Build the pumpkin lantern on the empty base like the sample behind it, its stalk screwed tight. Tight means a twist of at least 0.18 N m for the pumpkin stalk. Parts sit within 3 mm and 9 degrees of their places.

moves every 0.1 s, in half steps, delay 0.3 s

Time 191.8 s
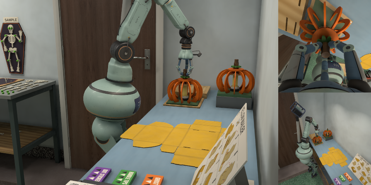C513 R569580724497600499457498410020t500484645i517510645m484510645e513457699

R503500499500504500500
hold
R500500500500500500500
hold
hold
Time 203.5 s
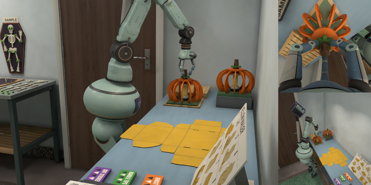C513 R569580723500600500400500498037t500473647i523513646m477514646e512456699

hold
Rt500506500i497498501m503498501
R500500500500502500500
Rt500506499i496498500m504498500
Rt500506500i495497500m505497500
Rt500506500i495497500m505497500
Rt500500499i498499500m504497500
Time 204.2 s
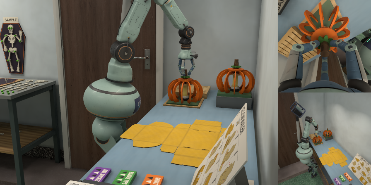C513 R569580723500600500400500493032t500477647i521512647m479512647e512456699

Rt500503499i497498499m502499499
R500502500500508500500t500515493i482489490m517490490
R500502500500546500500t500528485i469482478m530483478
R500500500500588500500t500534477i461477466m537478467
R498500499500610500500t500533478m536478469
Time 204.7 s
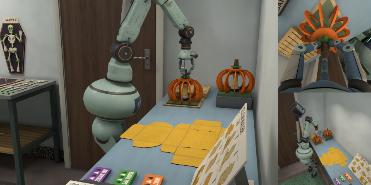C513 R569580723500600500400500494025t500479647i518511647m483510647e512456699

R498498499500616500500i461479467m534477469
R498498499500616500500t500532479
R500498500500616500500i460480467m533476470
R499498502500614500500
R499498502500614500500
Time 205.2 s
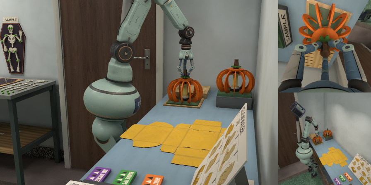C513 R569581723500600500424500565020t500483646i518508646m487511645e512456699

R499498502500616500500
R499498502500616500500
R501498503500614500500i460481467m533476470
R501498503501614498500
R501500503501616498500
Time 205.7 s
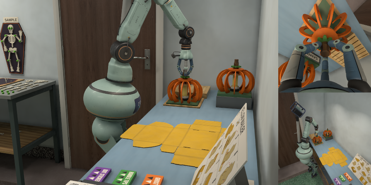C513 R569581723500600500520501598020t500482646i518508646m486510645e512456699

R501500503500616500500
R501498503500614500500
R501498503500614500500
R502500501501616498500
R502500501501616498500
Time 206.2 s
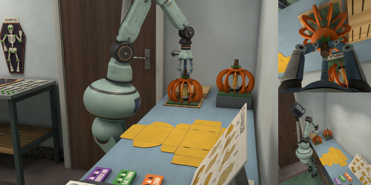C513 R569581723499600500596501528020t500483646i517509646m486510646e513456699

R503498502500614500500
R503498502500616500500i460481467m533475469
R503498502500614500500
R503498502500614500500
R502498501500614500500
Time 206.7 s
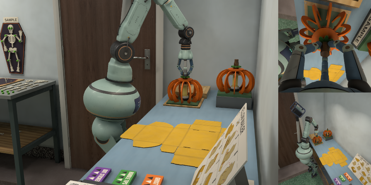C513 R568581723499600500571501430020t500483646i517509646m485510646e512456699

R502498501498614499500
R500498500498616499500t501532479i463479468m536477469
R500498500500606500500
R500498500500568500500
hold
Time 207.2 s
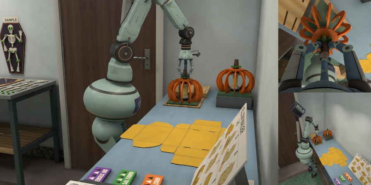C513 R569581723499600500472500404020t500483646i515511646m484508646e513456699

hold
R500498500500500500500
Rt500525486i470483478m529482479
Rt500509496i489493494m511493494
Rt500499500i501500500m499500500
Rt500497500i502502500m498501500
R500500500t500495500i503502500m496502500
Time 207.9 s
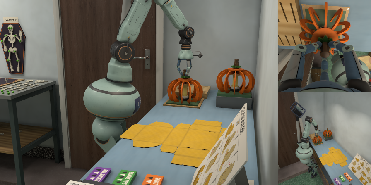C513 R569581723499600500428500430021t500482646i516511646m483509646e513456699

Rt500493500i505503500m495503500
R500500500500494500500i505502500m495503500
R500500500500452500500t500497500i503501500m497502500
R500500500500408500500m499501500
R500500500500388500500i500499500
R500500500500386500500
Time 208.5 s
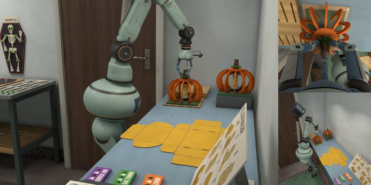C513 R569581723500600500430500429035t500474647i522514647m478512646e512456699

R500500500500386500500
R500500500500386500500
R500500500500386500500
R500500500500384500500
R500500500500384500500
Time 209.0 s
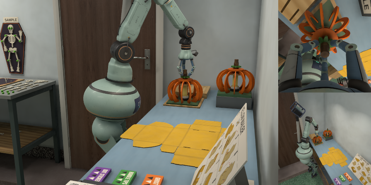C513 R569581723500600500519500402037t500474647i523513647m477513646e512456699

R500500500500386500500
R500500500500386500500
R500500500500386500500
R500500500500386500500
R500500500500384500500
